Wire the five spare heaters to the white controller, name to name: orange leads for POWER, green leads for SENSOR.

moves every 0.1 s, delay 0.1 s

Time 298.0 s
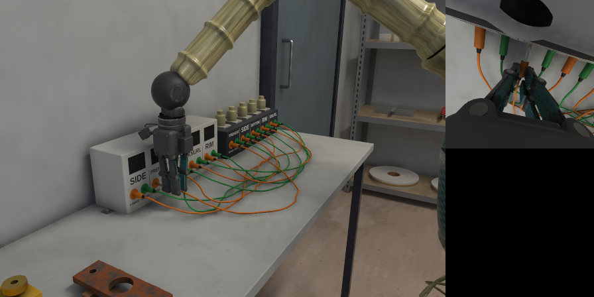C518 R470593462499600501555500584012e554459501

R494500504
R495500504
R496500504
R495500504
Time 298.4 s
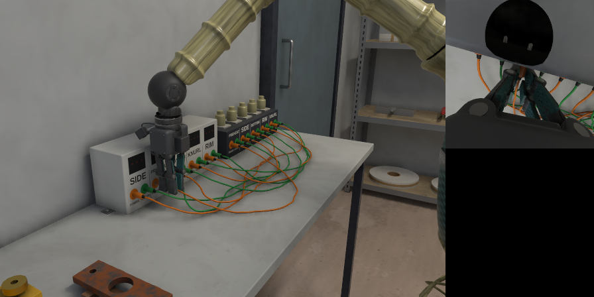C518 R468593463499600500555500584012e554460502

R494500505
R493500505501500501500e499503503
R493500506
R491500507
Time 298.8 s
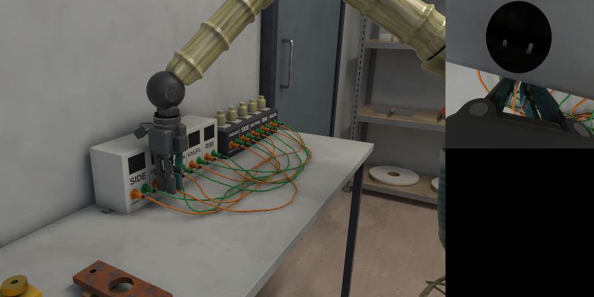C518 R467593464498600501554500584012e553461502

R490500507
R490499508
R489499508
R488499509
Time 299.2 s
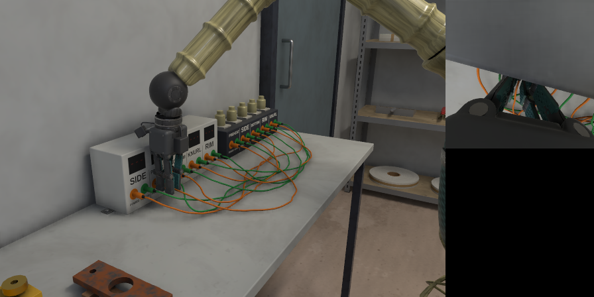C518 R466593464494600502555501584012e554460501

R500503500500500502500
hold
hold
R505502497
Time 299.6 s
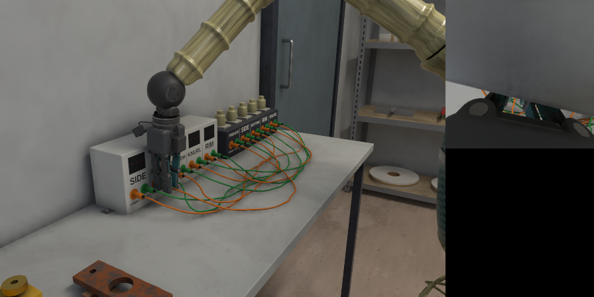C518 R464593465494600502554501584012e554460501

R505502496
hold
R505502497
R505501497
